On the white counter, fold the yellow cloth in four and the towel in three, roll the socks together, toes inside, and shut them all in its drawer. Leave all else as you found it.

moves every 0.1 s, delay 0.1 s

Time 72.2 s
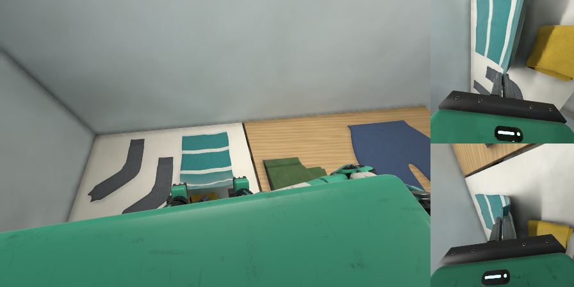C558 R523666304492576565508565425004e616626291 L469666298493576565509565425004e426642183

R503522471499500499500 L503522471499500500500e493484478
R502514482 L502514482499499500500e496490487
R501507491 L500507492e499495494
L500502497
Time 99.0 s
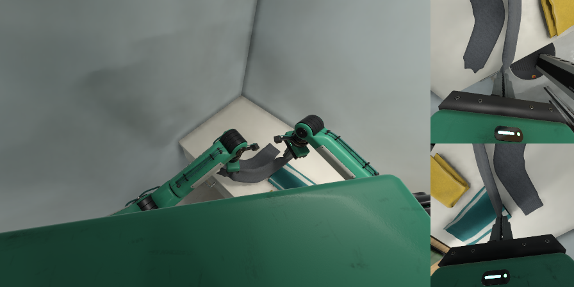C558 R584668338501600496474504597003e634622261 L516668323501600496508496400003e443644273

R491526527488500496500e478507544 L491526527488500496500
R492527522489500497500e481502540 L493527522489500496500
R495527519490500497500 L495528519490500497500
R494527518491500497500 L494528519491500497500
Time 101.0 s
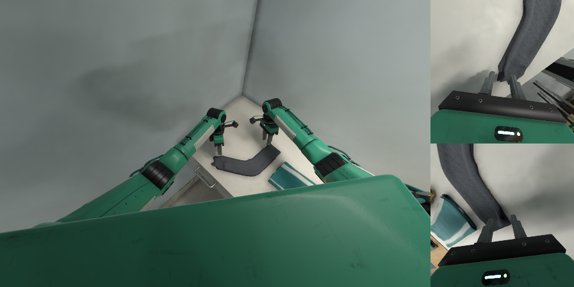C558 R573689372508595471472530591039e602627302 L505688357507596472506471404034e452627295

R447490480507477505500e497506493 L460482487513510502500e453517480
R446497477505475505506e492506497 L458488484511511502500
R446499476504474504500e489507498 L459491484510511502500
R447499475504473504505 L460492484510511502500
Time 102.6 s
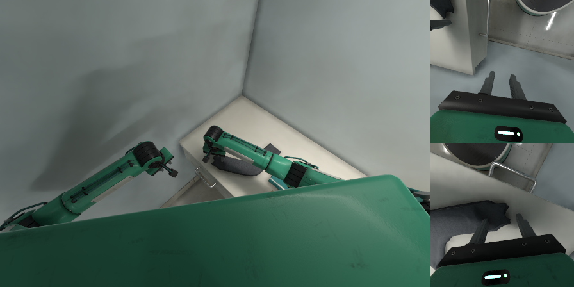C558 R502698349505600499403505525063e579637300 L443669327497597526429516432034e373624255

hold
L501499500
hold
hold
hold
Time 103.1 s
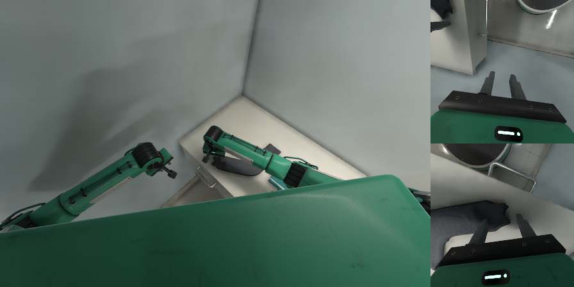C558 R502698349504600499403505525063e578637300 L442669327496597526428515432034e372624255

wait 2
R502500499 L502499500
L503499500
hold
R501499499
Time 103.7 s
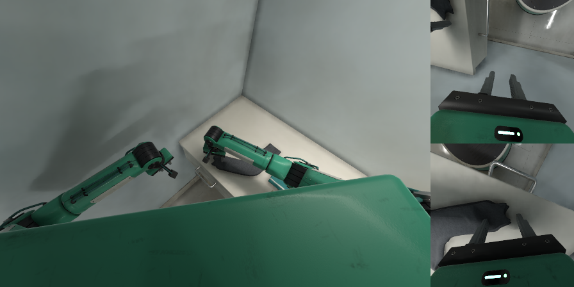C558 R503698349504600499403505525063e579637300 L443669327496597526428515432034e373624255

hold
R501500499
R501503498
R502507497
R502506497
R501504498
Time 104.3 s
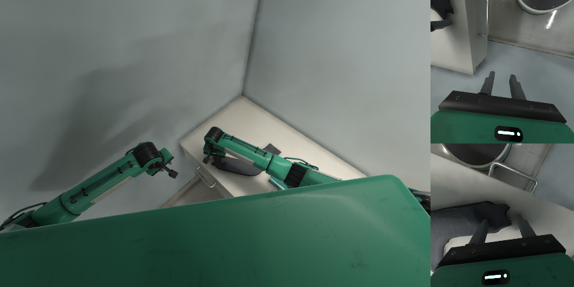C558 R503700349504600499403505525063e579638299 L443669327496597526428515432034e373624255

R501502499
R501502499500500500489
R503501499
R505500498500500500482
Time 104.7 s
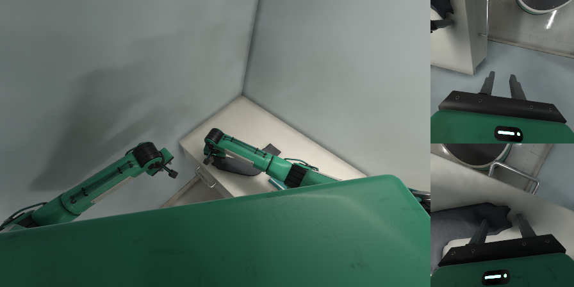C558 R503701349505600499403505525060e579638299 L443669327496597526428515432034e373624255

R506501498500500499500
R507501498500500499490
R507501498499500499500
R507501497499500498490
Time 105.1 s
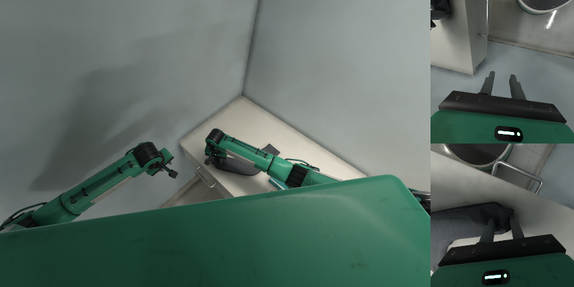C558 R505701348506600499403506525032e580638298 L443669327496596526428515432034e373624255

R508501498500500497500
R507502498500500497490
R507501498499500496500
R507501497498500494494
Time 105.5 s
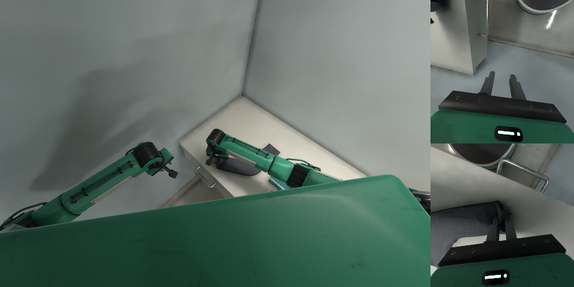C558 R508701348509600498404510525012e581638299 L443669327496597526428515432034e373624255

R507501497498500492494
R506501498498500492500
R505501498498500495500
R504501498
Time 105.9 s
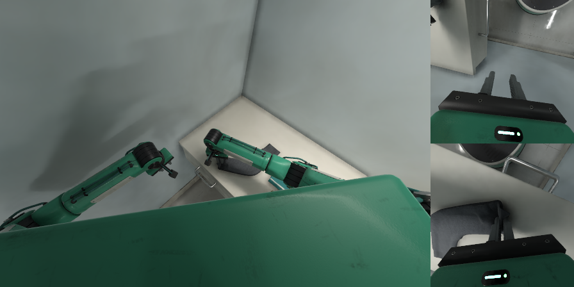C558 R510701347519598495405520524006e578637300 L443669327496597526428515432034e373624255

hold
hold
hold
R503498499502500506500
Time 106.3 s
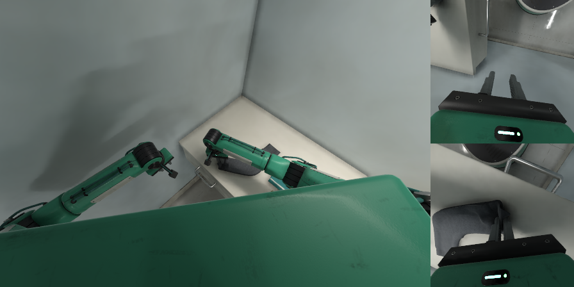C558 R510701347521598495405522524006e577637301 L443669327496596526428515432034e373624255

R504495498504500513500
R505491498505501520500
R507487498506501525500
R510487497507500527500
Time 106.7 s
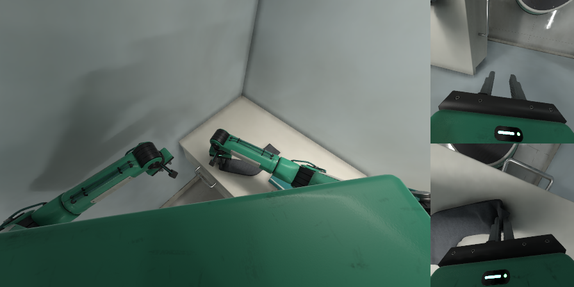C558 R512699346504600499403504525006e587638295 L443669327496597526428515432034e373624255

R512489496507500527500
R515493496507500527500 L500500499
R518497495507500525500e543489467
R520503494506500523500
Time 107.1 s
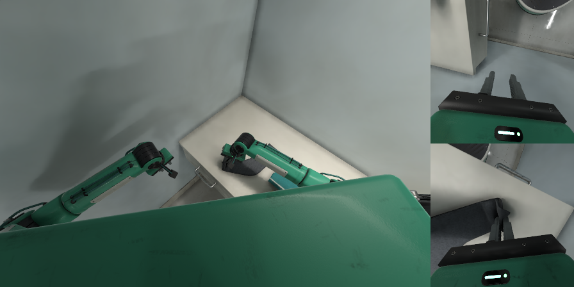C558 R516695345464593509410463523006e607637281 L443669327496597526428515432034e372624255

R520508495505500519500
R516508496503500513500
R511504497502501507521
R508501497
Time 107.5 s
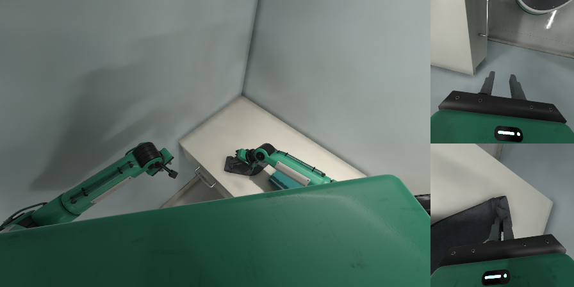C558 R524697343440578515424438519006e620632270 L443669327496596526428515432034e372624255

R506499497500500501528
R506499497
R509502496499500498500
R511496496499500495500
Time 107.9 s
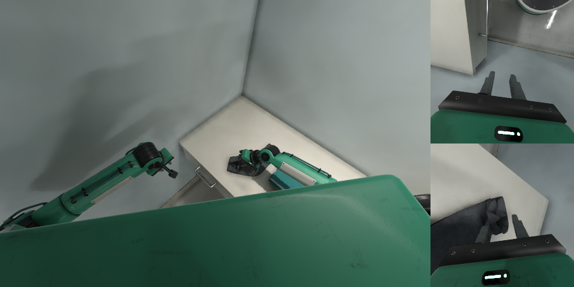C558 R527696343437576517426435519045e623631269 L443670327496596526428515432034e373624256

R512489496498499491504
R509482496496499484500
R505481496494500478507
R497487499493500475500
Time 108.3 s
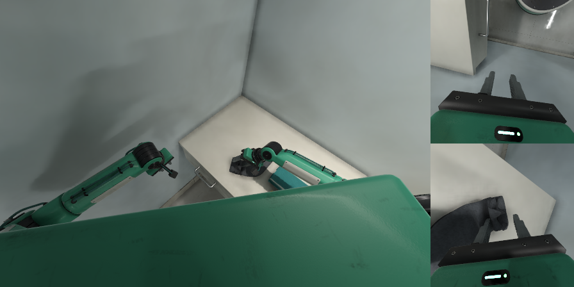C558 R531692341448585513418447520049e625628270 L443669327496597526428515432034e372624255

R489495502493500474507
R485499504493500473500
R484499504493500473504
R485498503494500477500
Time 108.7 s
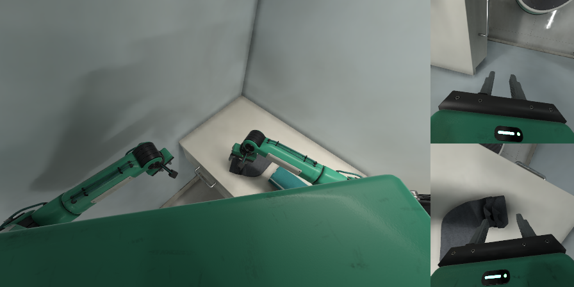C558 R529689342479598505406478524063e612632285 L443669327496597526428515432034e372624255

R489498502496500483500
R494498500498500490500
hold
hold
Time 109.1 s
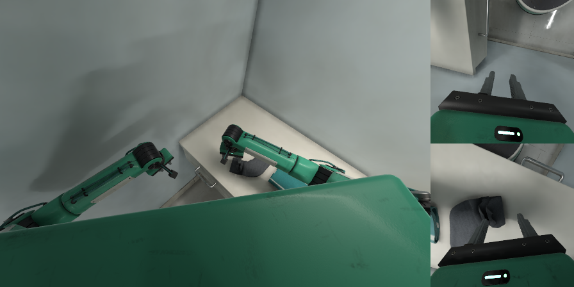C558 R524689343510599498404510525067e598634295 L443670327496597526428515432034e373624255

hold
R503506499500500500494
R506513499500500500488
R508520498
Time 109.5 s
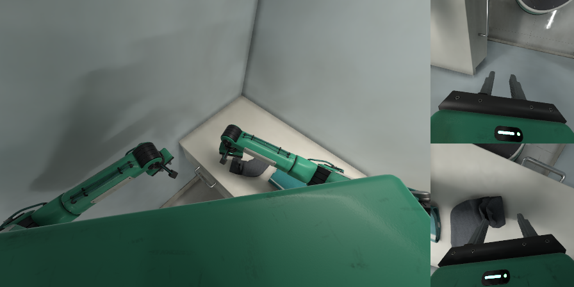C558 R524690343510599497404510525067e597634296 L443670327496597526428515432034e372624255

R508523498500501499500
R505520498
R502515498500500499488
R503508498
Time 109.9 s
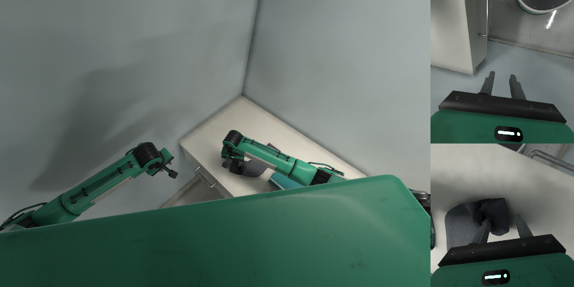C558 R527699343511599497404512526055e598635293 L443669327496597526428515432034e372624255

R505503497499500498489
R506503497499500496500
R506503498499500496490
R507502497498500495500
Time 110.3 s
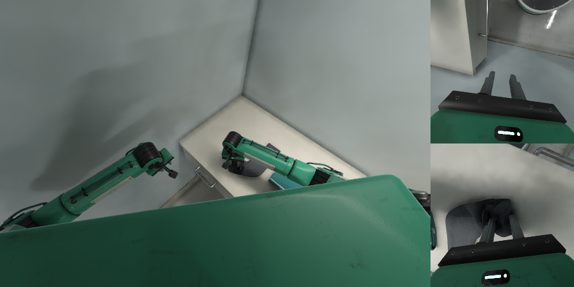C558 R528700343515599496405516526033e597636294 L443670327496596526428515432034e372624255

R507502497498500493490
R507502497497500490500
R507502497497500488493
R506502498498500491500
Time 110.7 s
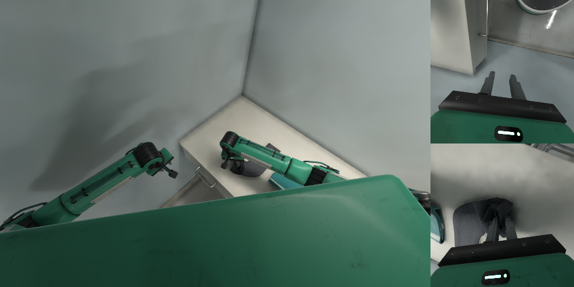C558 R531700342526596493407527525014e594636296 L443670327496596526428515432034e373624255

R504501498499500496500e496498506
hold
R503500498
R503499498
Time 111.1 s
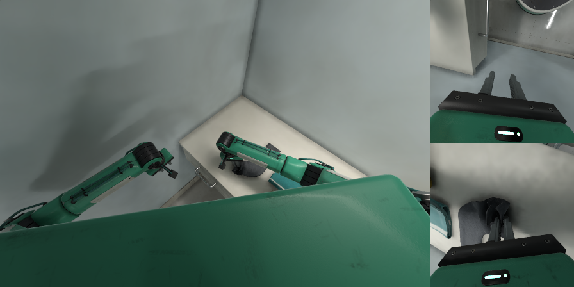C558 R532700341534594491410535524007e592635298 L443669327496596526428515432034e373624255

R503498498
R502499499
hold
hold
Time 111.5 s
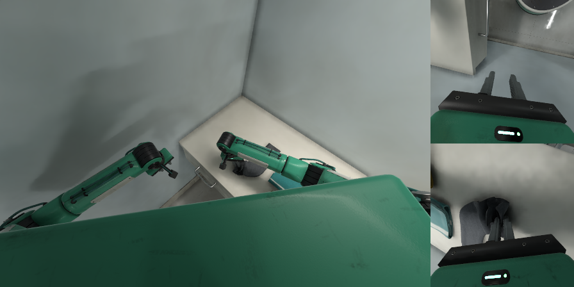C558 R533700341534594491410535524007e593635298 L443669327496597526428515432034e372624255

hold
R502493499501499506500
R503486499503498513500
R504479498505498521500
R504474498506497526500
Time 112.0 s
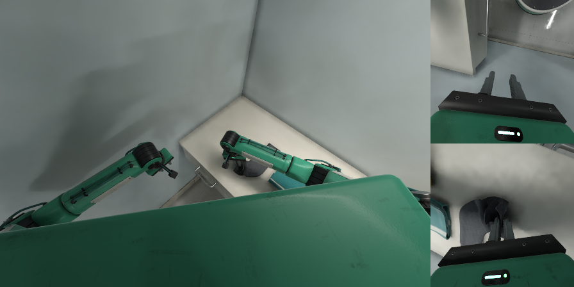C558 R533697341525597493406526523007e598634295 L443670327496597526428515432034e373624255

R506475498506496528500
R507480498505495529500
R508491497504492528500
R511501496503490528500
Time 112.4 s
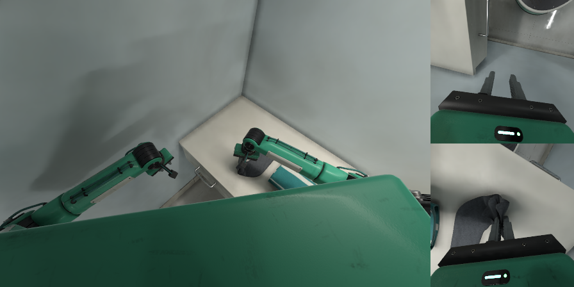C558 R535688340490599501402490519007e618628284 L443669327496597526428515432034e372624255

R514507496502489527500
R517511496502487525500
R520514496501486520500
R522516496500487513500
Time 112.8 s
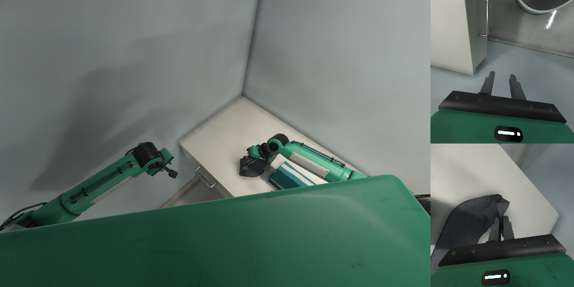C558 R541690339447585499415447500007e631622273 L443669327496597526428515432034e372624255

R518513496500489508500
R513508497500492504519
R509502498500496501500
R507499499500498500527
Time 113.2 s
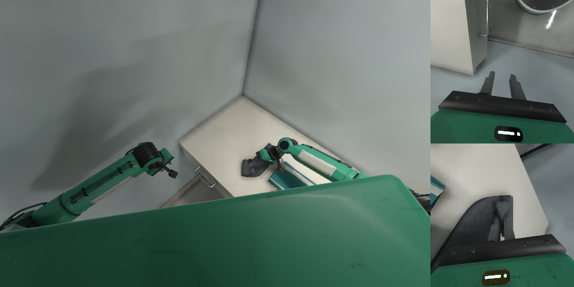C558 R549695338437577489424436487019e633621271 L443669327496597526428515432034e372624255

R507497500
R507495501500500499500
R509490501501500495500
R510484501502500490504
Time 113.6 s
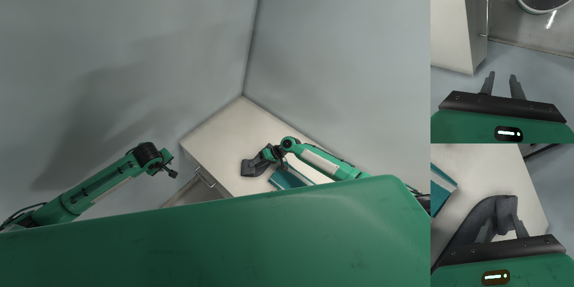C558 R552694338437577488424436486046e634619272 L443669327496596526428515432034e372624255

R506480502503500483500
R499481502504500477508
R486490502505499473500
R474499501505499472507
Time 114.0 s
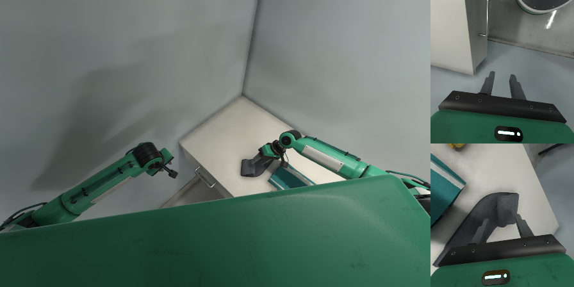C558 R554687339458590492411457484058e637614276 L443669327496596526428515432034e372624255

R468502502505500472500
R468501502505500472504
R474500501505500477500
R482500499503500485500
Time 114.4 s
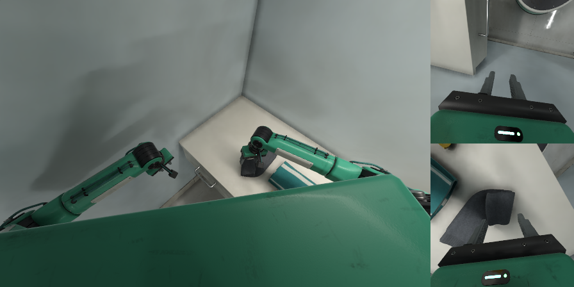C558 R543687340499600499402498482069e621623290 L443669327496597526428515432034e372624255

R492500498501500493500
hold
hold
R500499499500499500500
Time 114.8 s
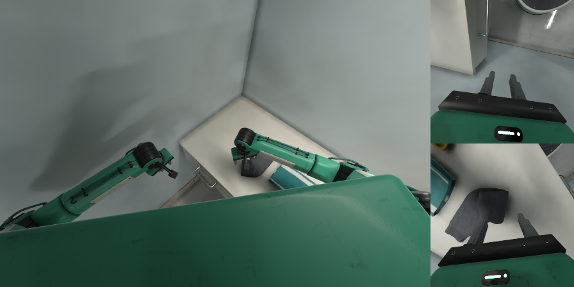C558 R538687340513599502402513482069e612627294 L443669327496596526428515432034e372624255

R500500499500500500494
R502506499500502499500
R505513499501504499494
R506520499501505499500
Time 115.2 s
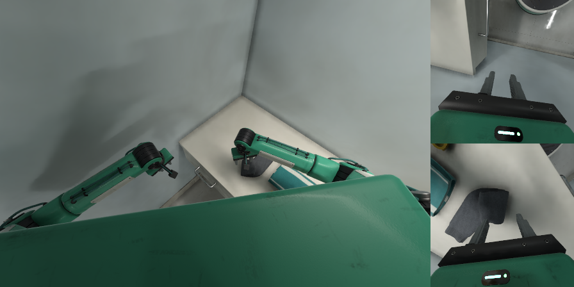C558 R539689340513599502402513483063e612627294 L443669327496597526428515432034e372624255

R506524498500505499500
R503522498500503499500
R501516499501501499488
R503509499501500498500
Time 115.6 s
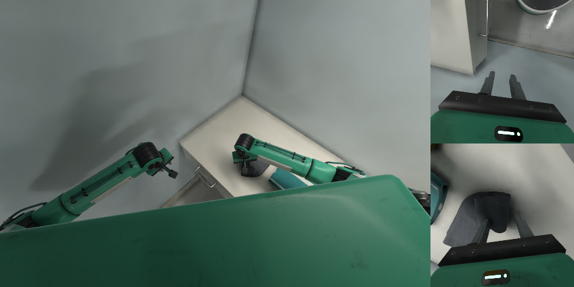C558 R540698340515599501402515490057e611630291 L443669327496597526428515432034e372624255

R506503499501499497489
R507501500500500495500
R507501500500500494490
R507500500501500493500
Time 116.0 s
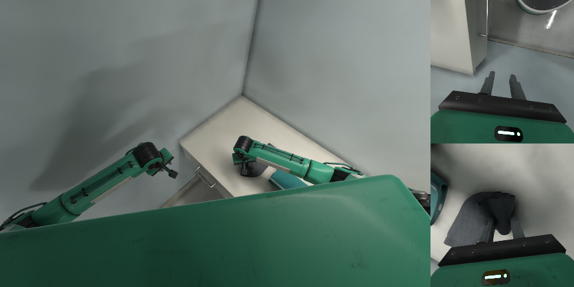C558 R542700341520598502403520490034e610630292 L443669327496596526428515432034e372624255

R506500500501500491490
R506501500501500489490
R505500499501500488492e487501511
R505500499501500490500
